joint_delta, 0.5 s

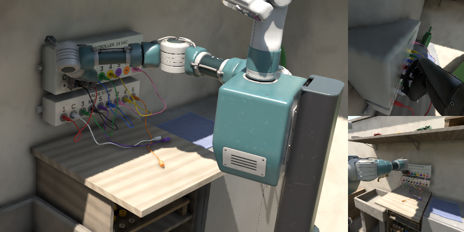R joints 89 23 -93 61 43 -109 147, 707 -248 210, 41 -26 -87, -30 -94 14, 0, tips 17 37 105, 18 59 107, 6 45 63, -10 44 55, -22 42 51. Torso joints 726. Base. Camera -255 1250 864, 35 -86 -38, -91 -41 9

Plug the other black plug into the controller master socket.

R500492500478497512489500t503515491i503485491m500500500r500500500l501500499 B500500500
